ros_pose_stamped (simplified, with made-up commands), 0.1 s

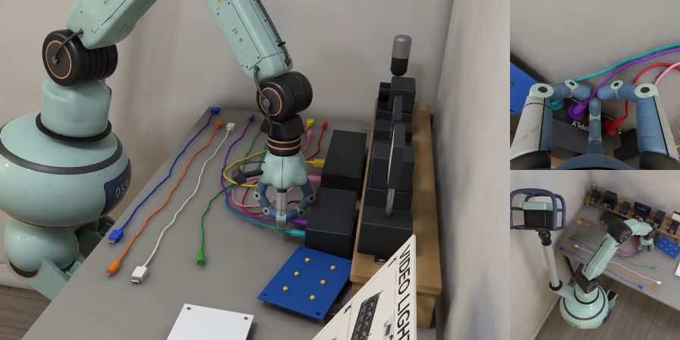R 452 -197 25, 5 0 -100, -11 99 0, 11, tips 0 -16 132, 11 6 131, -10 6 131. Base. Camera 601 -1223 652, -18 88 -45, 98 21 3
pose: {position: {x: 0.4521, y: -0.1973, z: 0.0254}, orientation: {x: -0.053, y: 0.998, z: 0.001, w: 0.023}}
gripper: {position: 0.0112}
thumb: {thumb_x: 0.0000, thumb_y: -0.0156, thumb_z: 0.1319}
index: {index_x: 0.0114, index_y: 0.0065, index_z: 0.1305}
middle: {middle_x: -0.0104, middle_y: 0.0062, middle_z: 0.1309}
base: {forward: 0.0000, left: 0.0000, turn_left: 0.000}

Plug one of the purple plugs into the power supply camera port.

pose: {position: {x: 0.4496, y: -0.1974, z: 0.0263}, orientation: {x: -0.053, y: 0.998, z: 0.001, w: 0.023}}
gripper: {position: 0.0256}
thumb: {thumb_x: 0.0000, thumb_y: -0.0196, thumb_z: 0.1329}
index: {index_x: 0.0178, index_y: 0.0103, index_z: 0.1326}
middle: {middle_x: -0.0184, middle_y: 0.0102, middle_z: 0.1329}
base: {forward: -0.0003, left: 0.0000, turn_left: 0.000}
